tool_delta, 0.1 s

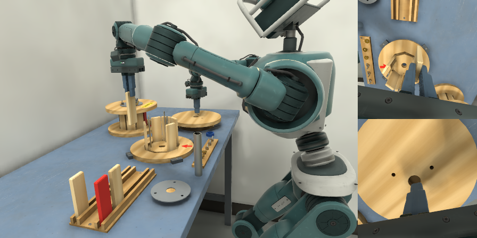R 79 344 1332, 0 100 0, 73 0 69, 0. L -180 162 922, 0 100 0, -90 0 44, 9. Base. Camera 424, -1 28 96, 100 5 0

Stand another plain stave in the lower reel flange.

R500500500500500500500 L449512492500500502491
